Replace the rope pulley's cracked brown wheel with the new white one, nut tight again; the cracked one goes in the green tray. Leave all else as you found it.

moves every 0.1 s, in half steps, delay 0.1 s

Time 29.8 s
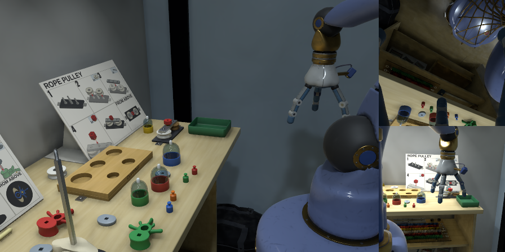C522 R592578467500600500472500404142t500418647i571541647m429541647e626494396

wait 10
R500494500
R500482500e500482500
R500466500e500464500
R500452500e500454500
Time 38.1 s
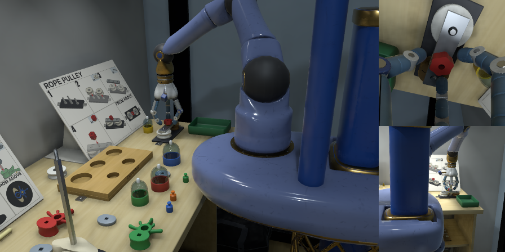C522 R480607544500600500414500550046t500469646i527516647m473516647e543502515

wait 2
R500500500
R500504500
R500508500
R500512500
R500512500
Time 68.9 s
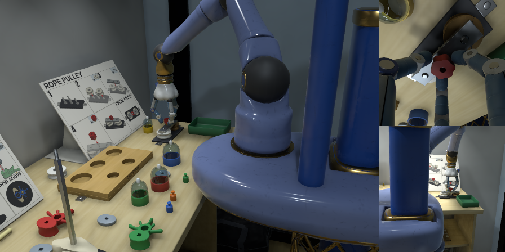C522 R480607544500600500599500489030t500477646i520512647m480511646e538498511

R500500500500454500500t500511496i485491493m515492493
R500500500500414500500
R500498500501392498500t500508497
R500498500501388498500
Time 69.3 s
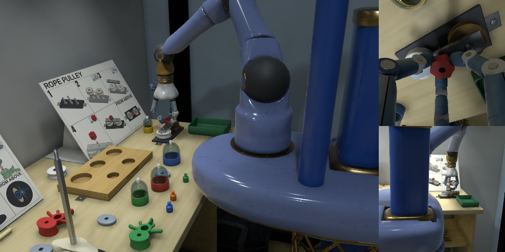C522 R480607544500600500592500539025t500480645i517511646m481510646e542500514

R500500500500390500500
R500500500500390500500i488492494m514494494
R500500500500388500500
R500500500501388498500
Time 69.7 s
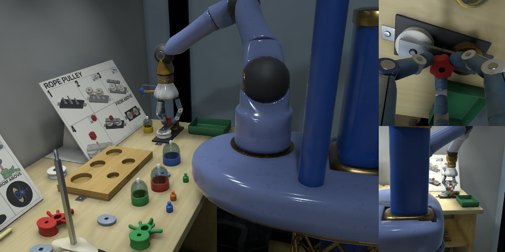C522 R480607544499600500536500593025t500480645i517511646m481509646e547506517

R500500500501390498500
R500500500500390500500
R500500500498388499500
R500500500501388498500
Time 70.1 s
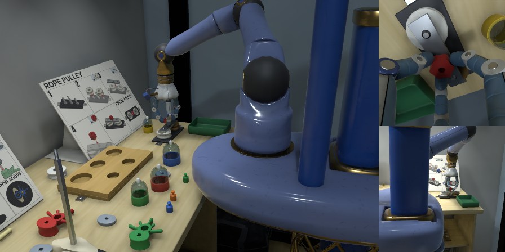C522 R480607544499600500449500586025t500480645i517510646m482509646e551511520

R500500500501390498500
R500500500500390500500
R500500500498388499500
R500500500501390498500m514495494
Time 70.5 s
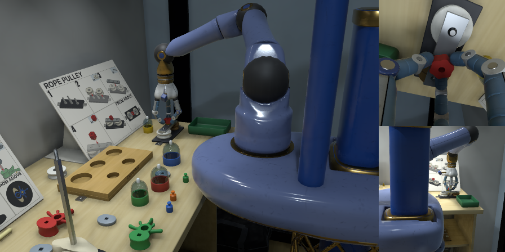C522 R480607544499600499406500534025t500480645i518510646m482509646e553516521

R500500500501388498500
R500500500500390500500e501506503
R500500500500388500500
R498500499501388498500e497502501
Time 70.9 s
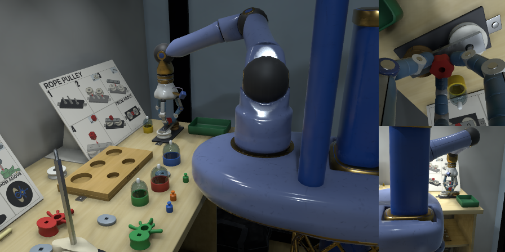C522 R480607544500600499411500455025t500480645i518510646m482510646e554519522

R500500500501390498500e494494498
R500500500500390500500
R500500500500390500500e502504501
R500500500500388500500e496494499
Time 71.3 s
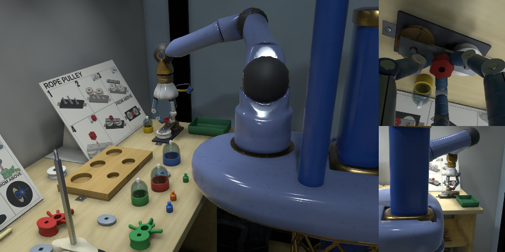C522 R480607544500600500469500405025t500480645i518510646m482510646e554519522

R500500500501388498500
R500500500501388498500e498498499
R500500500500390500500e498498499
R500500500500396500500
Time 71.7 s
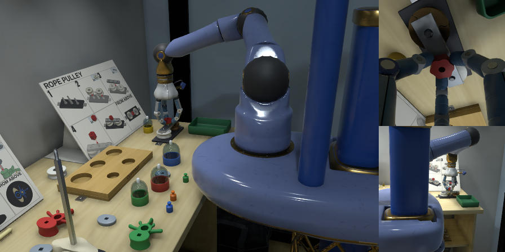C522 R480607544501600500548500412025t500480645i518510646m482510646e554518522

R500500500500434500500
R500500500500472500500
hold
hold
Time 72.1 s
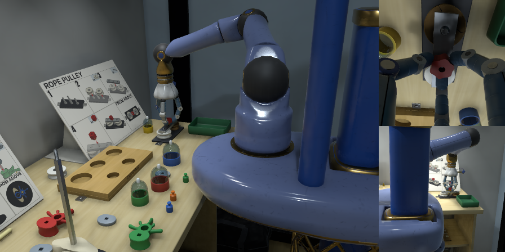C522 R480607544500600500572500430025t500480645i518510646m482510646e554519522

hold
R500496500
R500490500
R500486500
R501488498i486494494
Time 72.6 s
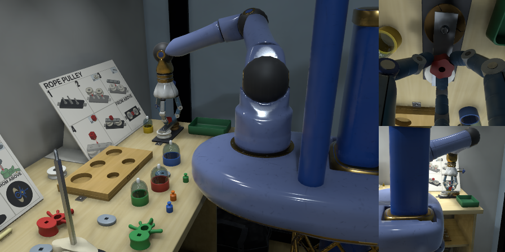C522 R480605544500600500572500430025t500480645i518510646m482510646e554518522

R500488500
R500490500
hold
hold
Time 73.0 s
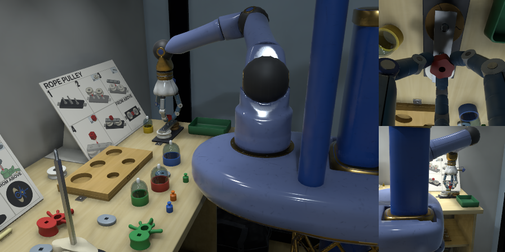C522 R480603544500600500572500430025t500480645i518510646m482510646e555518522

hold
R508484490500512500500t500507497i488495494m511495495
R516470478500526500500t500506498i490496496m509496496
R526474465500534500500t500504499i491497497m508497497
R531488456500536500500i492497497m507497497
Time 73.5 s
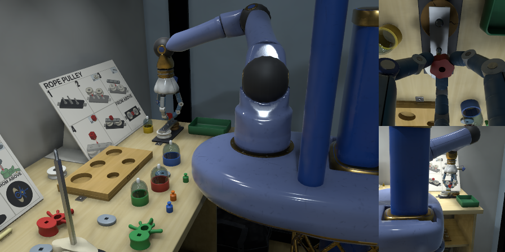C522 R483600541500600501563500422025t500479646i518510646m482510646e558513520

R535496452500538500500t500503499i493498498m506498498
R537500451498538499500
R537506453498538499500i494498498m505498498
R534514454498538499500t500502499
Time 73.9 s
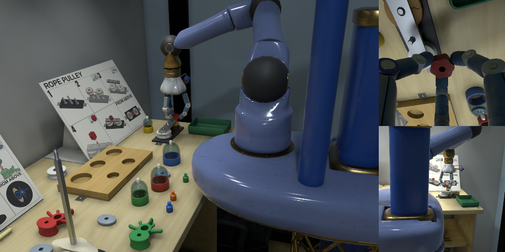C522 R490599531500600501539501408026t500479646i518511647m482511646e564506515

R530526459498538499500
R526538466498538499500
R519548475500538500500i495498497
R512554483500536500500
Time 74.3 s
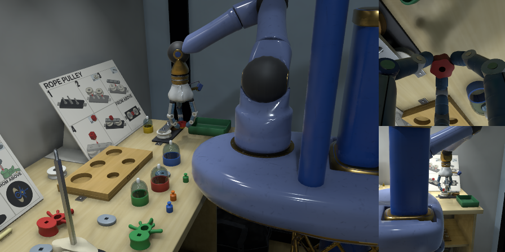C522 R496606523501600500512500401026t500479646i518511647m482511646e566504514

R507554492499528502500i495498498m505499498
R503548497499518502500
R501538498500510500500
R500526500
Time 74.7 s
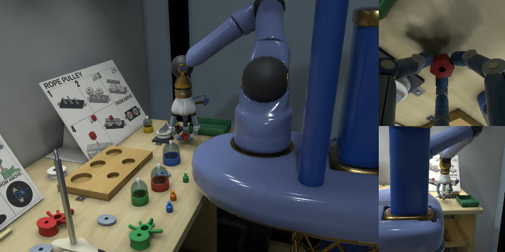C522 R497616521500600500494500400026t500479646i519511646m482511646e564509517

R500514500
hold
R500502500
Rm503498499
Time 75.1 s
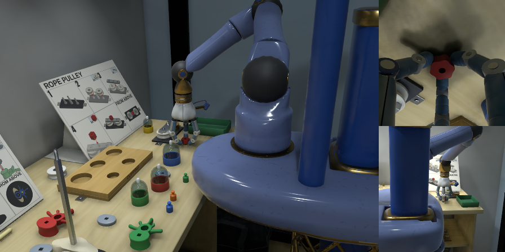C522 R497618521501600500493500400026t500479646i518511646m482511646e563510517

R500500500
hold
hold
hold
R500500500
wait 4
Rt500501499i498499499m502499499
R499502502t500499500i501500500m499500500
R499502502500498500500i501501500
R500498500t500498500i501501500m498501500
R500480500t500498500i502501500
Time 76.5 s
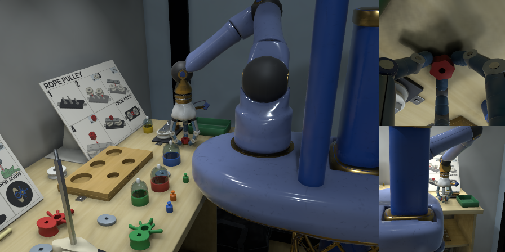C522 R497619521501600500494500400029t500477646i520512646m480511646e563510517

R500462500500502500500t500499500i501500500m500501500
R500460500500516500500t500494500i506503500m495503500
R497468501500530500500t500488500i510506500m490506500
R494472504500536500500t500483501i515508500m485508501
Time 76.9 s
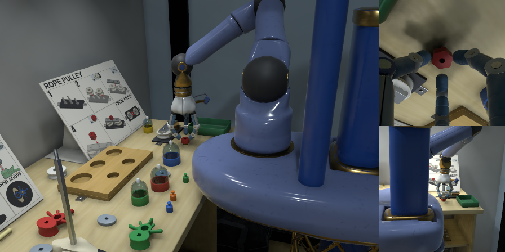C522 R497611522500600500483500401040t500471646i525514646m476514646e565505515

R493476508500538500500m488507501
R492478512500540500500m492504500
R489480515499540502500i503502500
R486482516499540502500
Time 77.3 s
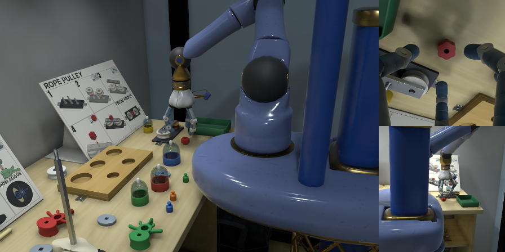C522 R495607524500600500456500410066t500459647i536520647m464520646e563501513

R484484516500540500500
R484488518500538500500
R483490520500538500500
R483492520500540500500
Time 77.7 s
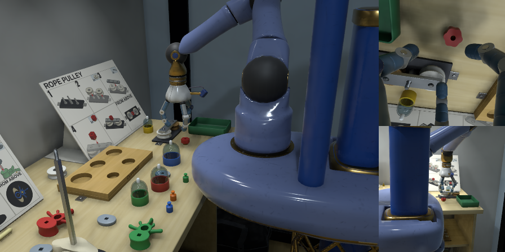C522 R492604528500600500433500426067t500459647i536521647m464521646e560500513

R483492520500540500500
R483494520500538500500
R482494522500538500500
R482496522500540500500
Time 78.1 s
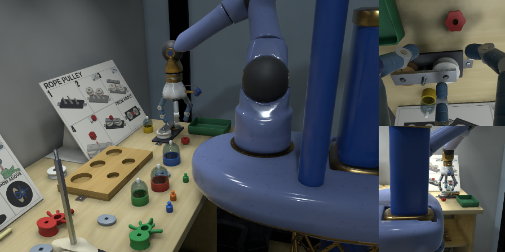C522 R488603532501600499415500448067t500459647i536521647m464521646e556500513

R482498522501540503500
R483498520501538503500
R483498520500538500500
R482500522500540500500
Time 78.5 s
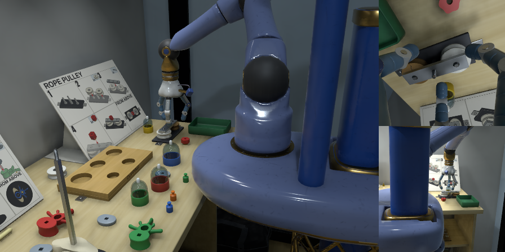C522 R485602536500600499403500474067t500459647i536521647m464521646e552500514

R482500522500540500500
R483500520502538501500
R481498519502538501500
R481498519500538500500
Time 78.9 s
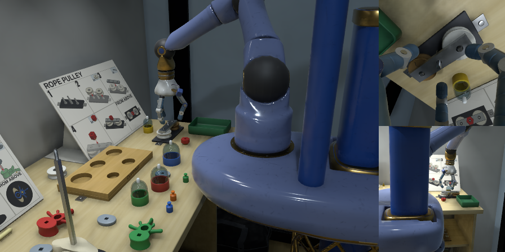C522 R481602540500600500400500503067t500459647i536521647m464521646e547501514

R482500522500540500500
R482500522500540500500
R484500518501536503500
R490500511502522501500
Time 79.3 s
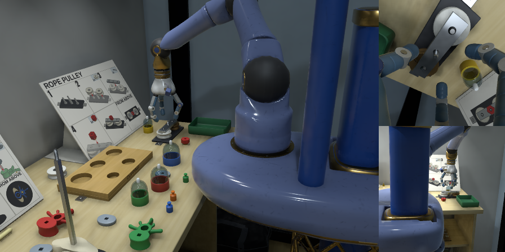C522 R477602545500600499405500531067t500459647i536521647m464521646e543502515

hold
R500498500500502500500
hold
R500502500
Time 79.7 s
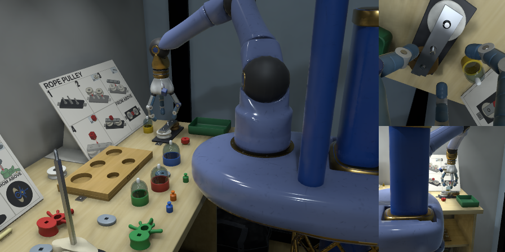C522 R477602545500600500406500535067t500459647i536521647m464521646e542502515

R500516500e493504502
R500530500e492510506
R500534500e493516508
R500530500e496514507
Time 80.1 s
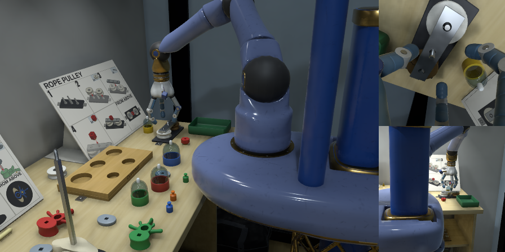C522 R477607545500600499406500535067t500459647i536521647m464521646e541504516

R500526500e494512504
R500522500
R500512500
hold
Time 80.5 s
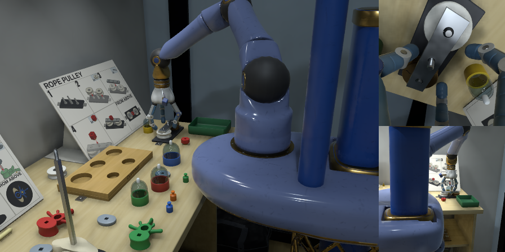C522 R477612545500600499406500535067t500459647i536521647m464521646e540507517

R500500500
Rt500505500i496497500m504498500
hold
Rt500505500i496498500m504498500
Rt500505500i496498500m504498500
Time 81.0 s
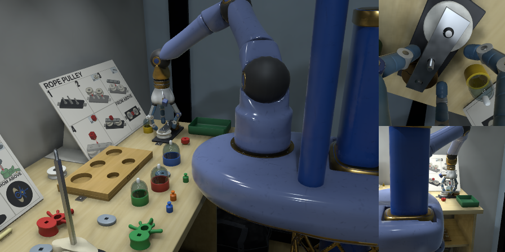C522 R477612545500600500406500535060t500463647i533519647m467519646e540507517

Rt500505500i495498500m504498500
Rt500501500i496498500m504498500
Ri496497500m504498500
Rt500499499i496497500m504498500
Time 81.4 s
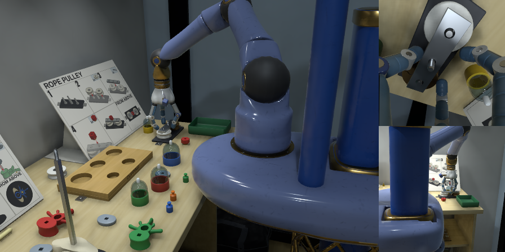C522 R477612545500600500406500535052t500464647i529517647m471517646e540507517

Ri496497500m504498500
Ri496498500m504498500
Ri496498500m504498500
Ri496498500m504498500
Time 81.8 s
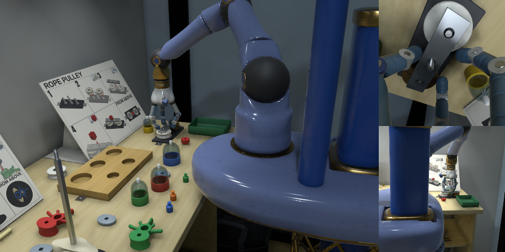C522 R477612545500600500406500535046t500463646i524514647m475515646e540507517

Ri496498500m504498500
Ri496498500m504498500
Ri496498500m504497500
Ri496498500m504497500
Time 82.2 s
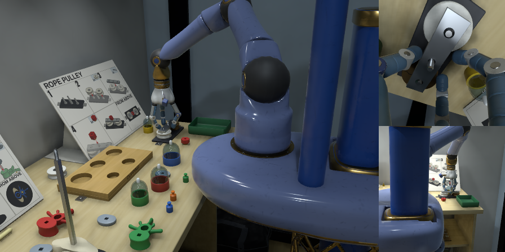C522 R477612545500600500406500535039t500463646i520511647m480512646e540507517

Ri496497500m504497500
Ri496497500m504498500
Ri495497500m504498500
Ri495498500m504498500
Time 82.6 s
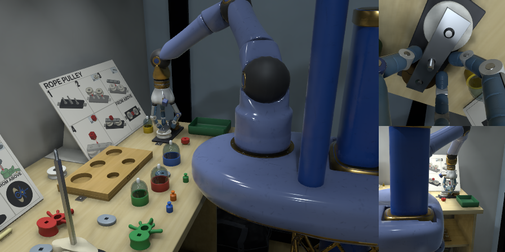C522 R477612545500600500406500535032t500463646i515508647m484509646e540507517

Ri495498500m504498500
Ri495497500m504498500
Rt500499500i495497500m504497500
Ri495497499m504497500
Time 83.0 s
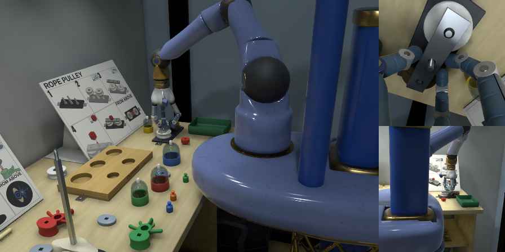C522 R477612545500600500406500535025t500463646i510506647m489507647e540507517

Ri500499499m504497500
Rm505497500
Rm505497500
Rt500502500i497498499m503498498
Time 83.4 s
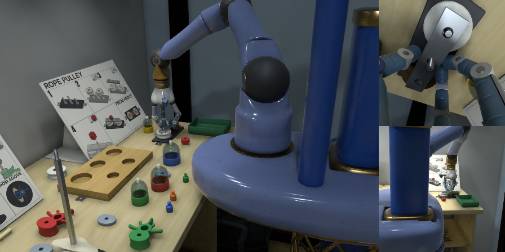C522 R477612545500600500406500535021t500462646i508505646m493504647e540507517

Rt500505499i492496496m506496495
Rt500509498i488494494m509494493
Rt500509498i489494494m510494493
Rt500509498
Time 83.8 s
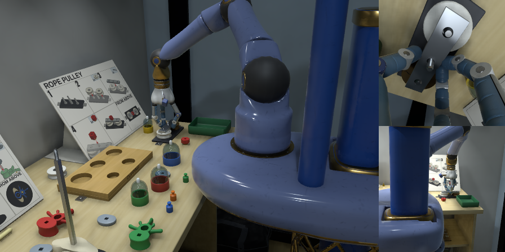C522 R477612545500600500406500535017t500464646i506504646m494504646e540507517

Ri490494494
hold
R500492500
R500476500
R501464498
R504458495
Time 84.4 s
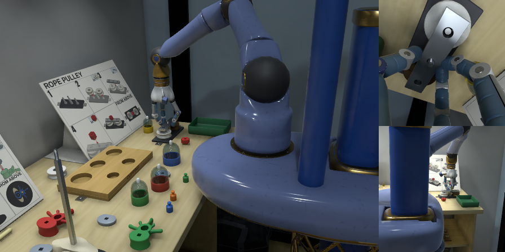C522 R477608545500600500406500535017t500464646i506504646m494503646e541504516

R511464480
R521474454
R531486430
R536496421
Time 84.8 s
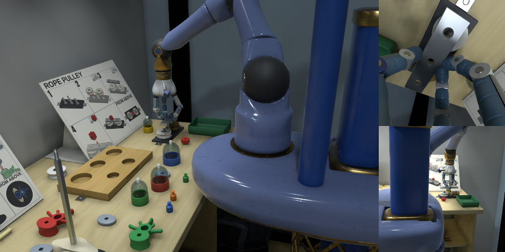C522 R481602537500600500406500535017t500464646i506504646m494504646e545497511

R532504428
R524514447
R514516469
hold
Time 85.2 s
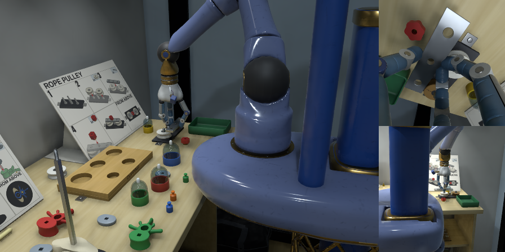C522 R486604526500600500406500534017t500464646i506504646m494504646e548492508

R503502497
hold
hold
R512508496
R524520491
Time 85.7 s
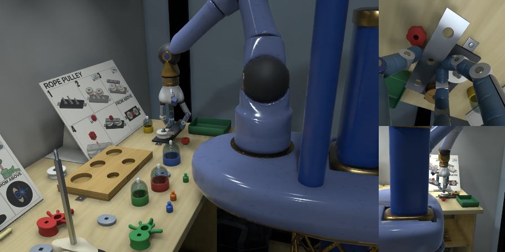C522 R486605525500600500406500535017t500464646i506504646m494504646e548492508

R533528488
R533530490
R521528492
R512524496
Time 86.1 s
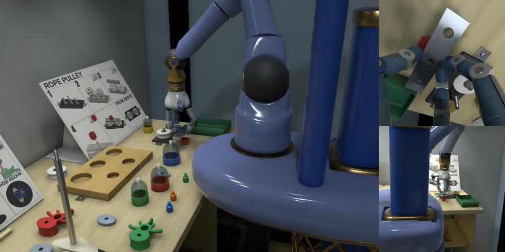C522 R493611523500600500406500535017t500464646i506504646m494504646e550492508

R504514499
hold
hold
hold
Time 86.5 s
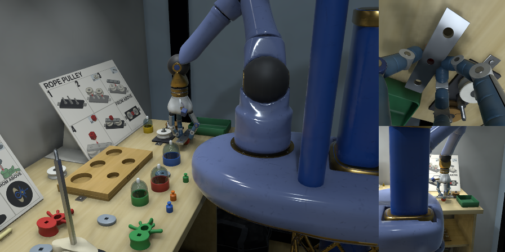C522 R494613523500600500406500535017t500464646i506504646m494504646e550493509

R500502500
R500506500
R500510500
R500512500e503512511
R500512500e506516513
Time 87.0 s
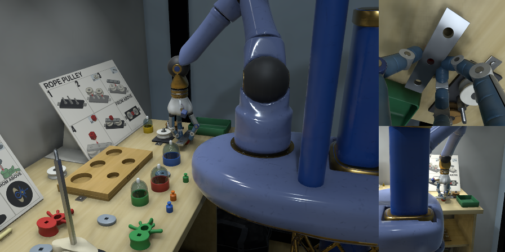C522 R494615523500600500406500535017t500464646i506504645m494503646e550495510

R500498500e497496497
Rm507494495
Rm508494495
hold
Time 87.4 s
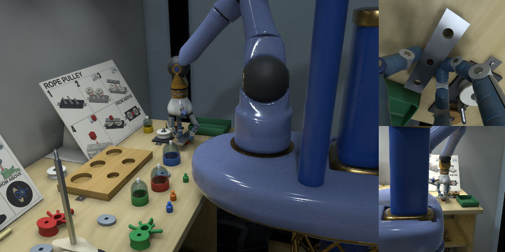C522 R494615522500600500406500535015t500464646i504503645m495503645e549494510

hold
hold
Rt500506499i494496497m507496496
Rt500501500i498499499m502499499
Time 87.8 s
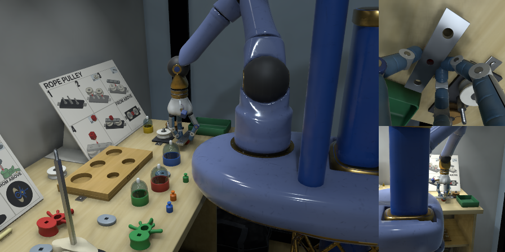C522 R494615523500600500406500535017t500463646i505503645m494503646e549494510

R500500500500498500500t500499500i500501500m500501500
R500496500t500500499i499500499m500500499
R500478500t500500499i500500499m500500499
R498458506t500499500i500500499m500500499
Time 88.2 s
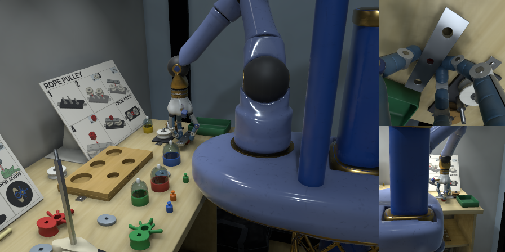C522 R494613523500600500406500534020t500462646i506504646m492504646e550493509

R490448530500502500500t500495501i505503500m495503500
R482450560t500489500i516509500m485509500
R476468580500504500500t500485500i526515501m476514501
R472484590500504500500t500485500i527515501m474515501
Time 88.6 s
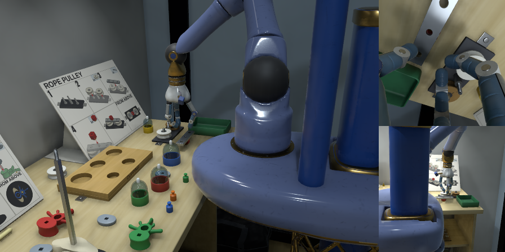C522 R490604533500600500406500535045t500452647i519511646m481511646e552494509

R472496590t500491500i519511501m481511500
R474500586500502500500t500498500i510506500
R479500569t500502500
R483500551502502501500t500504500i502501500
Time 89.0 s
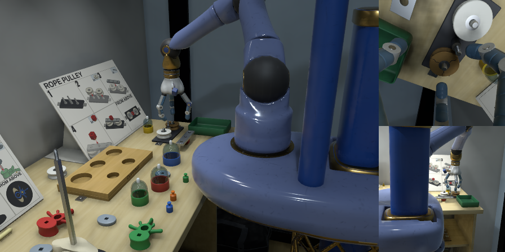C522 R485603550500600498407501537079t500445647i537522647m462522646e548503516

R491500527t500504500
R497500509t500504500
Rt500504500
Rt500505500
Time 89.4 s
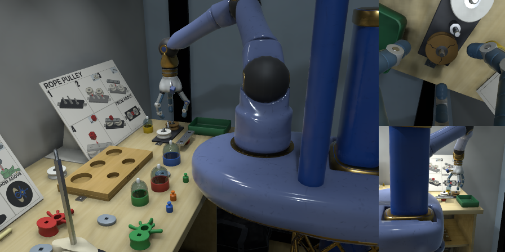C522 R484603554500600499407500537076t500449647i538522647m462522646e547505517

Rt500505500
R500510500t500505500
R500530500
R500544500
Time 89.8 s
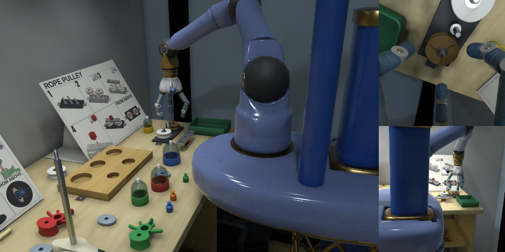C522 R484606554500600499407500537073t500455647i538522647m462522646e547506517

R500546500
R500540500
R500532500
R500522500t500506500i495497500m505497500
